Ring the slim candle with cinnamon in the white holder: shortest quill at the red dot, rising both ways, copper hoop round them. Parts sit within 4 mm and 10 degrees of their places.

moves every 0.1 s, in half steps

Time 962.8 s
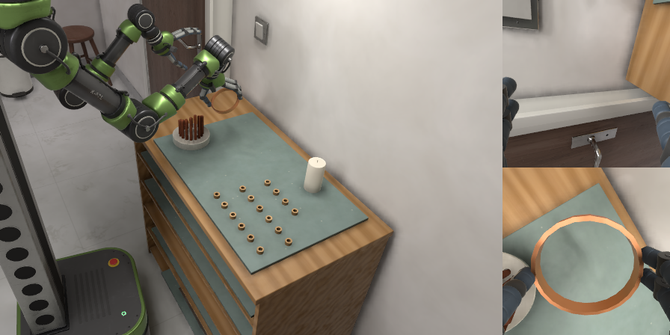C539 R490697587537584539591459502099t500442645i512558646m488558646e429672506 L455675638577538552469593479126t500575645i512426647m488426647e361690575

R485498494501462466500
R485500494498462464500
R485500494495462465500
R486500492494462467500
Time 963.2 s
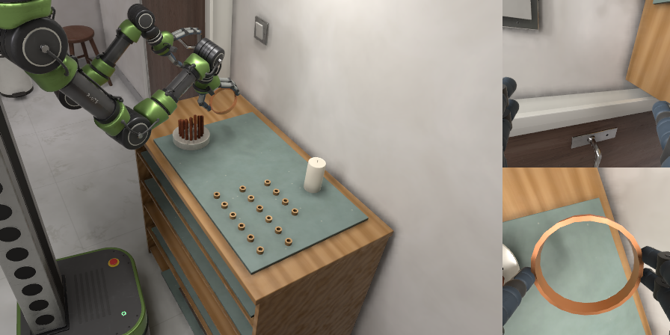C539 R488697587543576548579442521099t500442645i512558646m488558646e424676503 L455675638577538552469593479126t500575645i512426647m488426647e361690575

R488500493492462468500
R488498493489460469500
R488500493486460470500
R487498495486460470500
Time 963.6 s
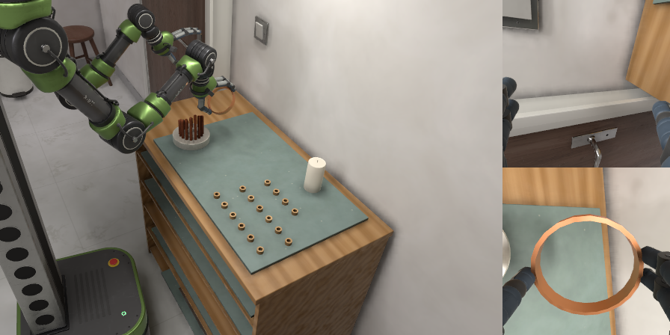C539 R486697586545571554561432540099t500442645i512558646m488558646e421678501 L455675638577538552469593479126t500575645i512426647m488426647e361690575

R489498495484460472500
R490498494483464473500
R492498494488474482500
hold
